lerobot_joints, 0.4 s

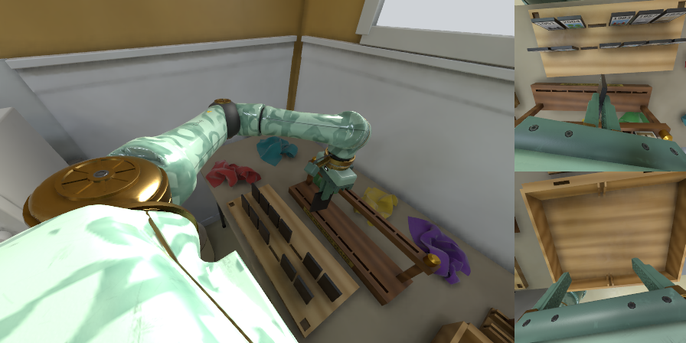R joints 101 80 -107 127 -126 96 18, 352 -355 981, 1 0 -100, 1 -100 0, 110. L joints 84 45 -82 102 119 -112 70, 475 218 994, -1 0 -100, 39 92 -1, 7. Torso joints 364. Base. Camera 107 66 1406, 45 58 -68, 79 -61 0
{"right_j1.pos": 101.3, "right_j2.pos": 80.1, "right_j3.pos": -107.3, "right_j4.pos": 127.3, "right_j5.pos": -125.8, "right_j6.pos": 95.6, "right_j7.pos": 18.4, "right_grip.pos": 100, "left_j1.pos": 84.2, "left_j2.pos": 45.1, "left_j3.pos": -82.1, "left_j4.pos": 101.9, "left_j5.pos": 119.1, "left_j6.pos": -111.8, "left_j7.pos": 69.8, "left_grip.pos": 6, "t1.pos": 364.1, "forward.pos": 0.0, "left.pos": 0.0, "turn_left.pos": 0.0}

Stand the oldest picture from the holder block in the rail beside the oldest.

{"right_j1.pos": 101.3, "right_j2.pos": 80.0, "right_j3.pos": -107.3, "right_j4.pos": 127.2, "right_j5.pos": -125.7, "right_j6.pos": 95.6, "right_j7.pos": 18.4, "right_grip.pos": 100, "left_j1.pos": 92.2, "left_j2.pos": 39.5, "left_j3.pos": -87.8, "left_j4.pos": 84.5, "left_j5.pos": 123.2, "left_j6.pos": -109.3, "left_j7.pos": 104.0, "left_grip.pos": 0, "t1.pos": 364.1, "forward.pos": 0.0, "left.pos": 0.0, "turn_left.pos": 0.0}
